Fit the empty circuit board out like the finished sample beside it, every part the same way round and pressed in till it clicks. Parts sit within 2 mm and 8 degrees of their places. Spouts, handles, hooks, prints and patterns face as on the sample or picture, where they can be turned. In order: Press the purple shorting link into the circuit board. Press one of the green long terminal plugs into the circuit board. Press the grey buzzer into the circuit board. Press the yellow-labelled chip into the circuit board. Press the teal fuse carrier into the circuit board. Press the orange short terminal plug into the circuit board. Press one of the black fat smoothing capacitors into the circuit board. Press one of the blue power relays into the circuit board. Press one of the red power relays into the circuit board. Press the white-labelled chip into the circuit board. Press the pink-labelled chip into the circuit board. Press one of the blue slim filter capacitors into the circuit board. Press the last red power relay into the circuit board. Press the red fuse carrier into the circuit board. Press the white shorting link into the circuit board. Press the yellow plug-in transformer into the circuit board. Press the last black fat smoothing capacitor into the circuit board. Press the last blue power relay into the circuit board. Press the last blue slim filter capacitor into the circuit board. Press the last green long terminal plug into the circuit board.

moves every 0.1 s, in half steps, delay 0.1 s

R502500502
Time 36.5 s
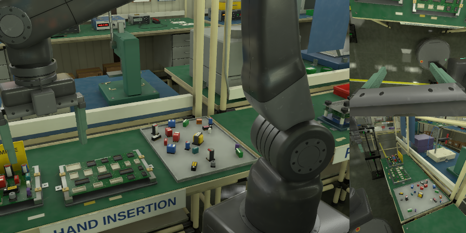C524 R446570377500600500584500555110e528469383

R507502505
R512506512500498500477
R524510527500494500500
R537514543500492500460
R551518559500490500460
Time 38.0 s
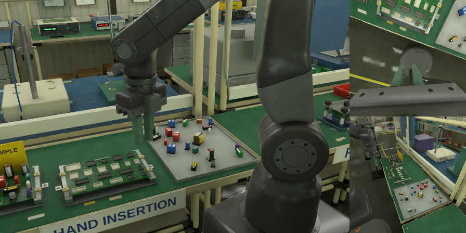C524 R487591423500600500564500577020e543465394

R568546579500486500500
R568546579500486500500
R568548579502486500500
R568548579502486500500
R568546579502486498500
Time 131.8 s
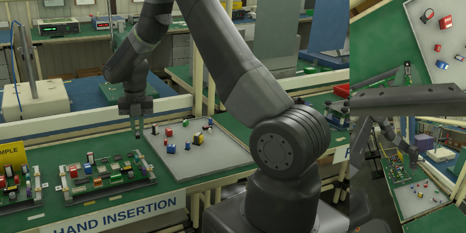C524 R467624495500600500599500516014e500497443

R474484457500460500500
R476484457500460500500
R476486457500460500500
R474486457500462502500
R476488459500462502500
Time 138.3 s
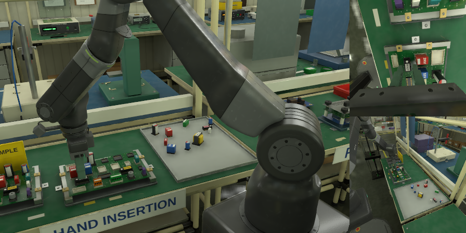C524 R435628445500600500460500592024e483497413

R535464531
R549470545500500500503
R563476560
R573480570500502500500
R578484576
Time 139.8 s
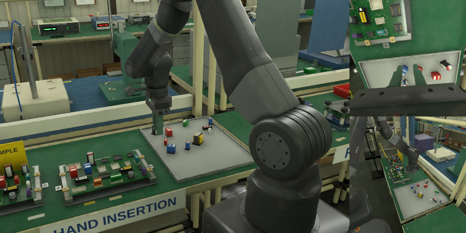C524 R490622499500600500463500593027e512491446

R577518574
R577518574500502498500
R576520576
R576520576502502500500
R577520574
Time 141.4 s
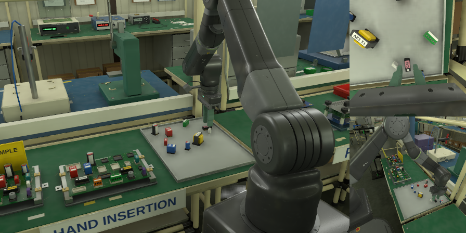C524 R531635538500600500465500594027e533509475

hold
R495498495
hold
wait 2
R500508498
R500518500
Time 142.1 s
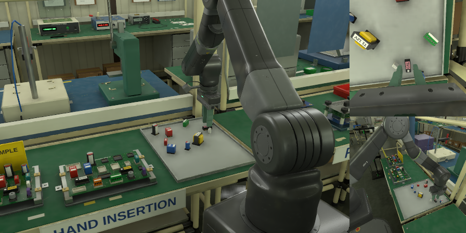C524 R530636538500600500465500594027e532509475

R500520500
R502512498
hold
R500500498
hold
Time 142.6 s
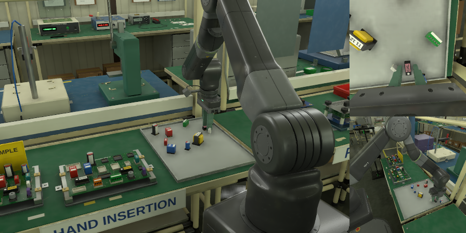C524 R530639538500600500465500594027e532511476

R500498498500500500473
hold
hold
hold
hold
hold
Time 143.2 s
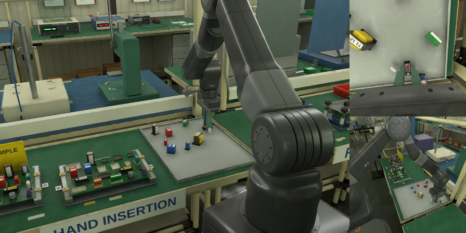C524 R530639538500600500465500594014e532511476

R500494498502504500500
R497486496502512500500
R493478491500522500500
R488472486500532500500
R480470477500538500500
R473472466500540500500
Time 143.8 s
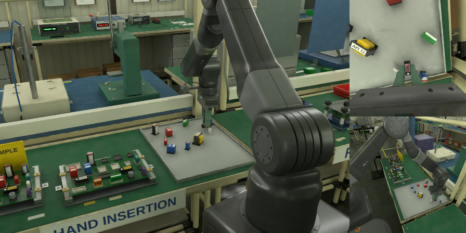C524 R528634536500600500484500599014e531507473

R466474460500540500500
R461476457498538500500
R461476455498538500500
R461478453500540500500
R461480455500540500500
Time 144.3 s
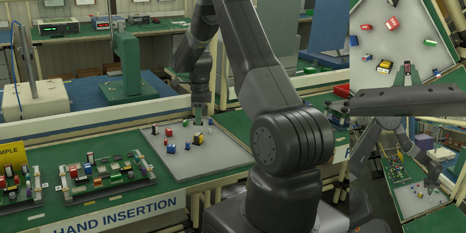C524 R519628526500600500520500598014e526499464

R461482455500540500500
R461484455500540500500
R461486455500540500500
R461488455498540500500
R461488455500538500500
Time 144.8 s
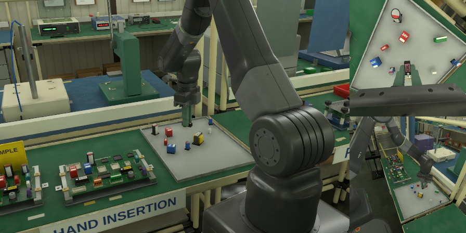C524 R508624514500600500555500584014e521494456

R461488455500538500500
R461490455500540500500
R461492457500540502500
R461494457500540502500
R463496455498540500500
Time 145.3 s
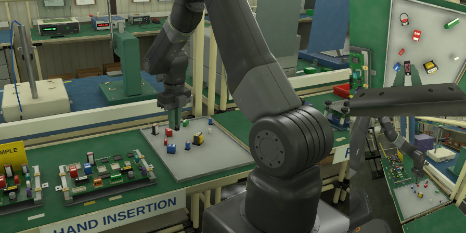C524 R497622503500600500581500558014e516490448

R461496455498540500500
R461496455500540500500
R461498455500540500500
R463498457500540500500
R463500457500538500500
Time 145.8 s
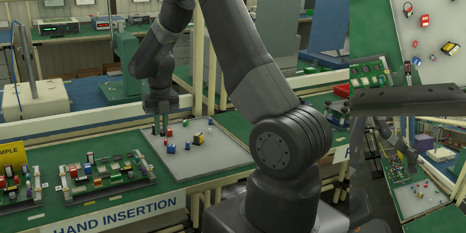C524 R486621491500600500597500525014e510489440

R461502455500538500500
R461502455500540502500
R463502457500540502500
R463504457500540500500
R461506457500540500500
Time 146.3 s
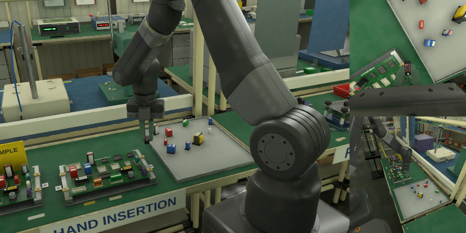C524 R476622480500600500599500488014e504488434

R461506455500540500500
R463506455500540502500
R463508457500540502500
R463510457498540500500
R463510457498540500500
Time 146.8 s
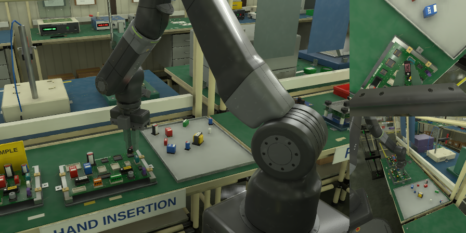C524 R465624469500600500588500453014e498490427

R463508457500538500500
R463508455500538500500
R463512457500540502500
R464512459500540502500
R468512462500540500500
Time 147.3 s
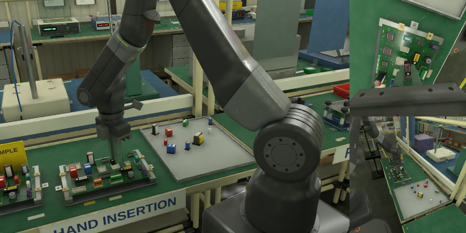C524 R454628457500600500565500424014e491492421

R473512470500538500500
R483512478500534502500
R490510485500524502500
R497506492500514500500
hold
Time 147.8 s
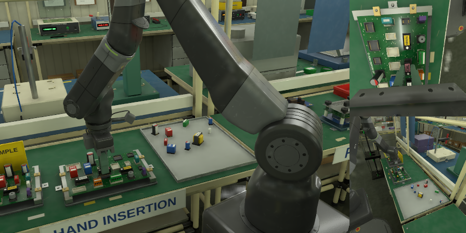C524 R448631451500600500541500409014e487495418

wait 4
R504498499
R506498501
hold
hold
hold
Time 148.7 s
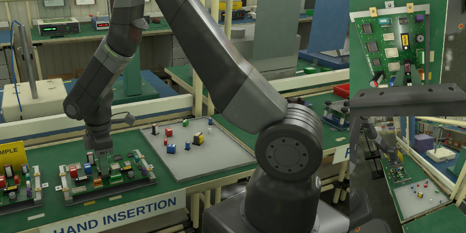C524 R449631451500600500540500408014e487495418

R502504498
R502510498
R502514500
R502514500
R502518500
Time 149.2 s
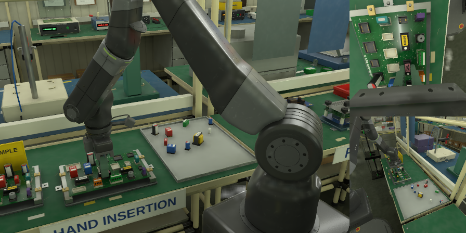C524 R449633451500600500540500408014e486496419

R502526500
R502532500
R502536500
hold
R504536499
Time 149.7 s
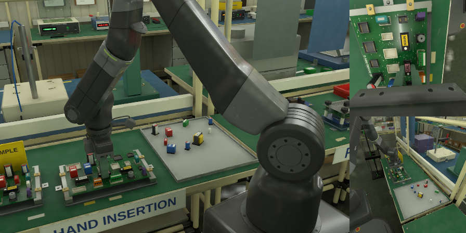C524 R449634451499600501540501408014e485497419

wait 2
R504512499
R504494499
R504490499
R504488499
hold
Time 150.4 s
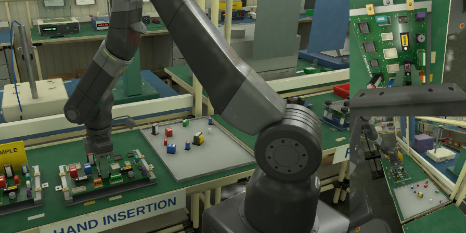C524 R449634451500600500540500408014e486496419

hold
R502488500500502500510
hold
hold
R504490499
R508492503
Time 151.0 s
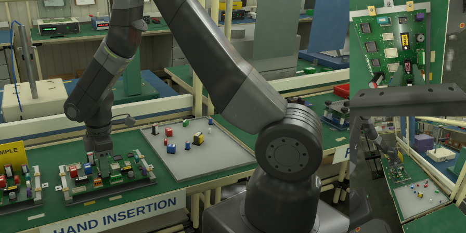C524 R449632451500600500539501408024e487495419

R513478508498504500500
R529466520500512500500
R548462536500518500500
R564470549500526500503
R578478561500532500500
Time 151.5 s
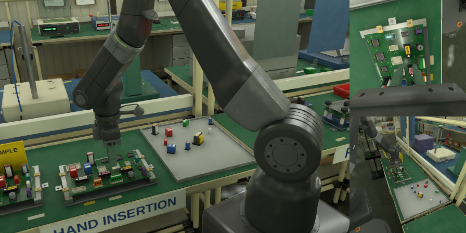C524 R458625458500600500527500404024e495489422

R587486568500534500504
R589492570500534500500
R587498570500536500500
R589502568500536498500
R589508568502536498500
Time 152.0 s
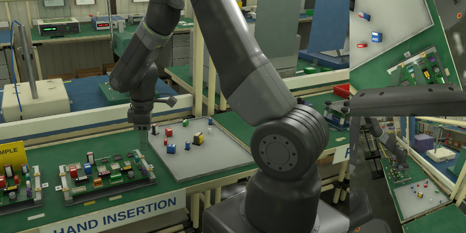C524 R481623477499600499495499400028e507487434

R589512568502536500500
R587514568500534500500
R582514567500534500500
R573516558502530498500
R561518548502524498500
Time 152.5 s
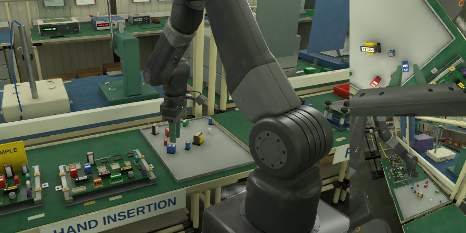C524 R503628494500600499464499407028e517490448

R545518534502518500500
R529516522500512500500
R516512510500506500500
R507504503
hold
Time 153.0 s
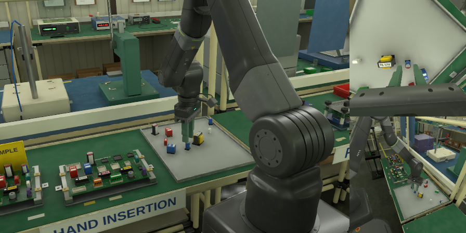C524 R511631500500600500455499411028e520493454

hold
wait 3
R498500498
hold
hold
hold
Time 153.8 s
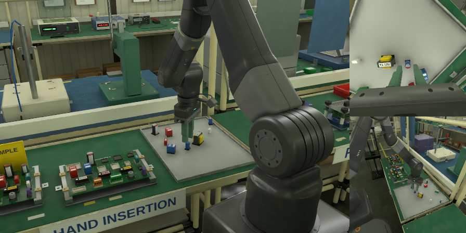C524 R510631500500600500455500411028e519493454

R500514498500502500500
R500530498
R500530498500502500500
R502518498
R502508498
hold
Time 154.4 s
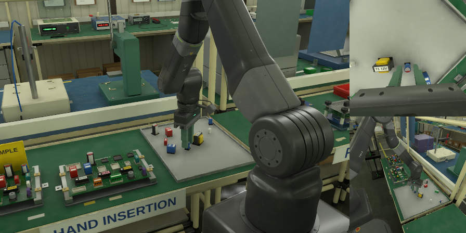C524 R510637500500600500454500411028e517497457

hold
R500498498500500500472
hold
hold
hold
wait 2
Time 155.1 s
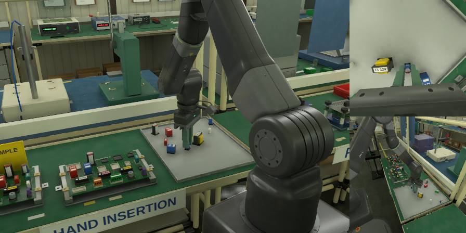C524 R510637500500600500454499411015e517497457

hold
R502492500502492500500
R502486498502482500500
R497478496500472500500
R491476495500466500500
R483472492500462500500
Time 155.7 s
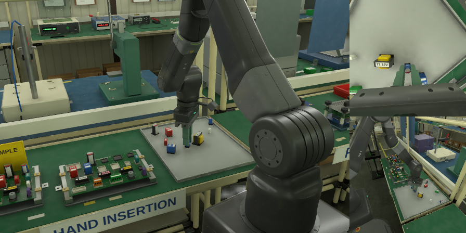C524 R509633499500600500471500404014e518494454

R476470487500460500500
R467470483500460500500
R461472481500462500500
R459474482498462500500
R459478480498462500500
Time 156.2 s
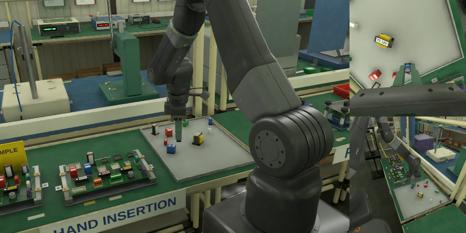C524 R500626496500600500507500400014e516490447

R459480480500462500500
R459482482500460502500
R459486482500460502500
R459488482500462500500
R459490480500462500500
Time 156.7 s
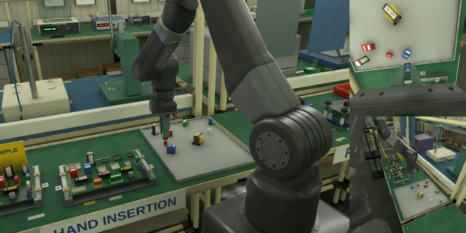C524 R489622491500600500542500409014e512488441

R461492479500462500500
R461494481500460500500
R459496482500460500500
R459498482500462502500
R461500479500462502500
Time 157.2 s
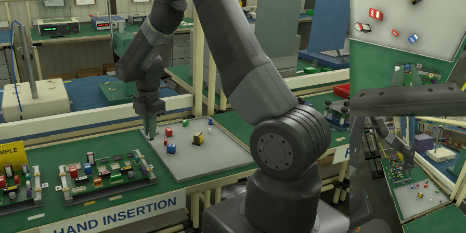C524 R478621486500600500572500431014e507489437

R461502479500462500500
R459504482500462500500
R459506482500460500500
R461506481500460500500
R461506479500462500500
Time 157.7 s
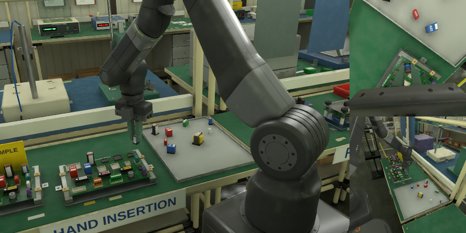C524 R466622481500600500592500461014e500491434

R461508481498462502500
R459508482500462502500
R459508482500462500500
R461510479500460500500
R461510481500460500500
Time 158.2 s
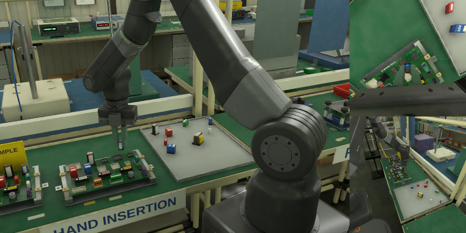C524 R455625477500600500600500496014e494495432

R463510481500462502500
R463512483500462502500
R470512486500462500500
R476510489500464500500
R485508492500472500500
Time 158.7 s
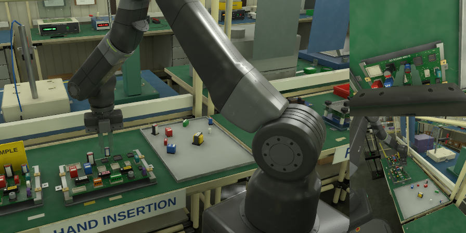C524 R446629473500600500595500531014e488499430

R491506495500482500500
R497504496500490500500
hold
hold
hold
hold
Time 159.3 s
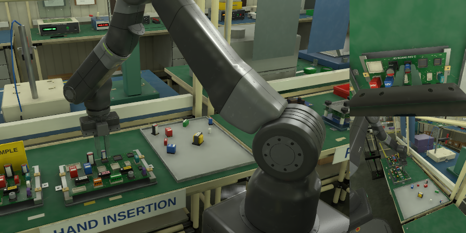C524 R444630472500600500592500540014e487500430

hold
R504496501
hold
R504498501
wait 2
R502504498
R502510498500498500500
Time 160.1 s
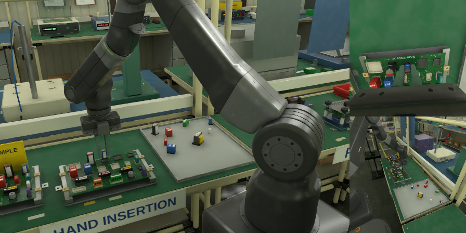C524 R444630472500600500592500540014e487500430

R502514498
R502514500
R502516500
R502524500
R502532500
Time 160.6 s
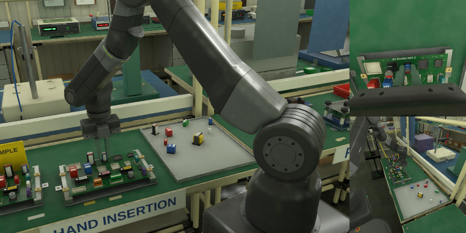C524 R444632472500600500591500541014e485502431

R502534500
R502536500
hold
hold
hold
R504512499
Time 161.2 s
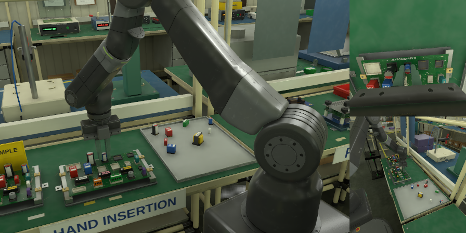C524 R444633472500600501591500541014e485502431

R504494499
R504490499
hold
hold
R502490500500500500510
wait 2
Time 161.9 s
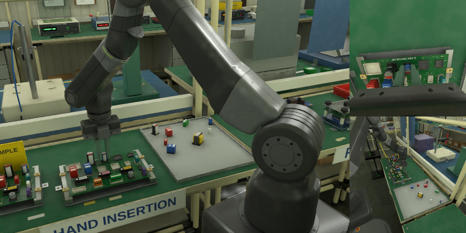C524 R444633472500600500591500541014e486501430

hold
hold
hold
R504490501
R506468501
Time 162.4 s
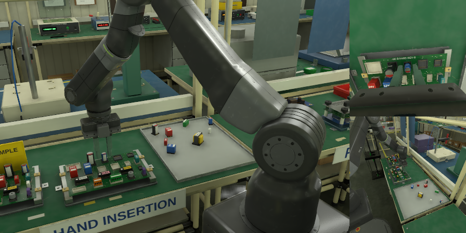C524 R444631472500600500591500541024e487501430

R514454510
R526456525
R541466543498500500504
R555476559500502500500
R567486571500502500508
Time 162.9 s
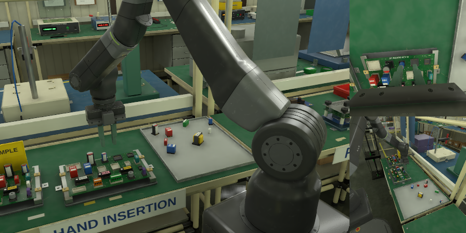C524 R451621479500600500591500540024e495495433

R574494576500502500500
R574502580500502500500
R575510582500504500500
R577516582
R576520580
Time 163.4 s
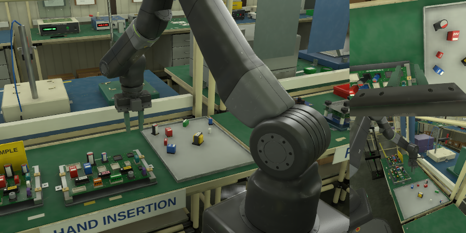C524 R470622500500600499593501538032e504497447

R574522578502502500500
R572524576
R564524567502502500500
R553524557
R538520541500502500500
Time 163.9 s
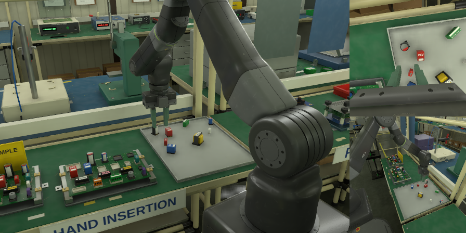C524 R489628520500600500593501537032e511503460

R526516525
R514508512
R507504503
hold
hold
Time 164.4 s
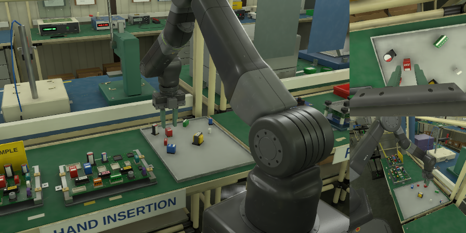C524 R494631525500600500593501536032e513506464

hold
R500498498
hold
R497498496
hold
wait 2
